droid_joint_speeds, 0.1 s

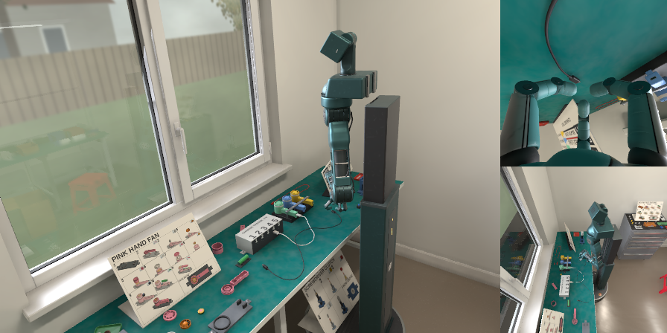R joints 59 -27 116 -21 -84 -50, 183 -196 814, 42 -32 -85, 90 4 43, 24, tips 0 -20 137, 17 10 136, -18 10 137. Torso joints 764. Base. Camera -493 1473 1803, 55 -75 -37, -83 -55 -10

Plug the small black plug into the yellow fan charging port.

[0.06, -0.12, 0.11, 0.51, -0.10, 1.14, 0.84, 0.000, 0.000, 0.000, 0.000, 0.000, 0.000, 0.000, 0.000, 0.000, 0.000, 0.000, 0.000, 0.00]
